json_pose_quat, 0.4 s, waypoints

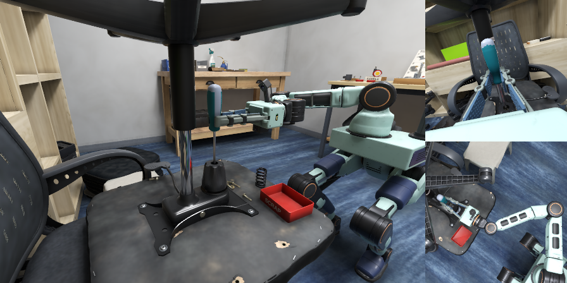R 699 -33 774, 100 5 1, 5 -100 2, 21. Base. Camera 942 390 886, -45 -83 -33, -88 47 0
{"arm": {"position": [0.699, -0.033, 0.774], "rotation": [0.013, -0.703, -0.025, -0.710], "gripper": 0.021}, "base": [0.000, 0.000, 0.000]}

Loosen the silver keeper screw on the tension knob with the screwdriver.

{"arm": {"position": [0.700, -0.036, 0.773], "rotation": [0.013, -0.705, -0.025, -0.709], "gripper": 0.000}}
